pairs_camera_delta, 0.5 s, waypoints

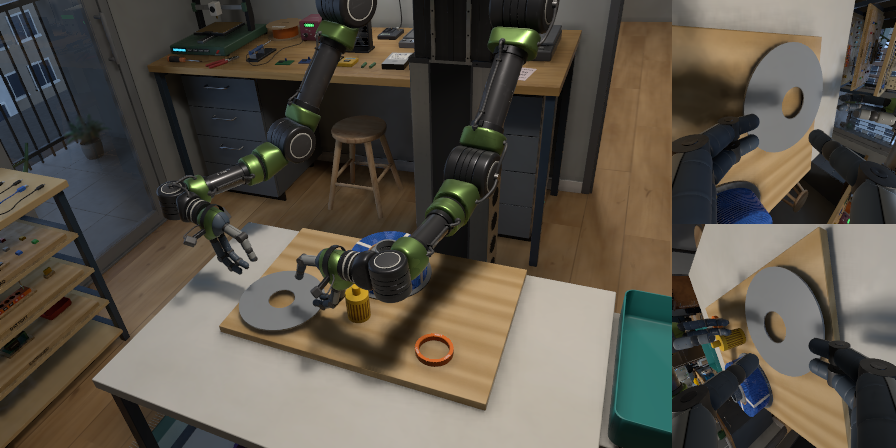R -211 86 1292, 64 76 3, -50 39 77, 50, tips 0 -34 145, 12 33 146, -12 33 147. L -54 135 1188, -48 41 78, -66 -75 0, 50, tips 0 34 145, 12 -33 147, -12 -33 147. Base. Camera 1681, -12 -82 -56

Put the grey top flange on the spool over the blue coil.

R: position x=+6 y=+36 z=+19 rotation rx=+0.4 ry=+0.0 rz=+0.3 grip=+1 thumb thumb_x=+0 thumb_y=+0 thumb_z=+0 index index_x=+0 index_y=+0 index_z=+0 middle middle_x=+0 middle_y=+0 middle_z=+0 | L: position x=-2 y=+35 z=+23 rotation rx=+0.6 ry=-0.2 rz=-0.4 grip=+1 thumb thumb_x=+0 thumb_y=+0 thumb_z=+0 index index_x=+0 index_y=+0 index_z=+0 middle middle_x=+0 middle_y=+0 middle_z=-1 | base forward=+0 left=+0 turn_left=+0.0
